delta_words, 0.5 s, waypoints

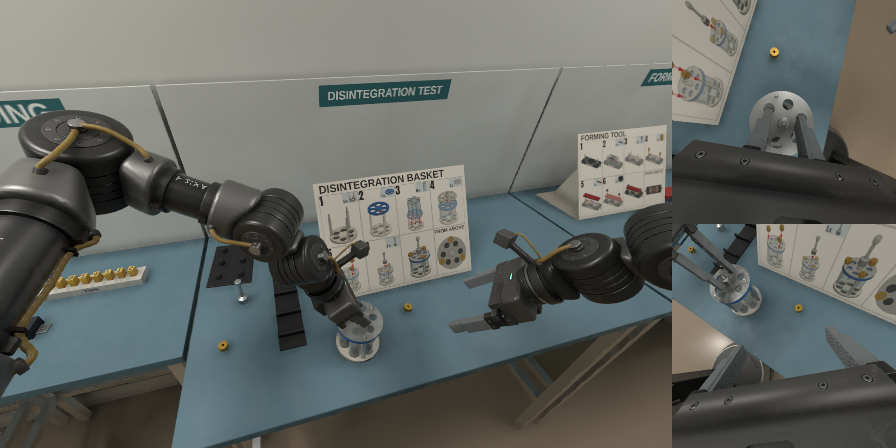R 248 438 337, -52 79 33, 54 0 84, 110. L 49 477 343, 50 85 16, 31 0 -95, 32. Base. Camera 583, 0 59 80, 100 0 0

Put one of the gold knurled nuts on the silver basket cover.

R right 0 L right 119 down 20 away 77 ccw 1 open 8 B500500500
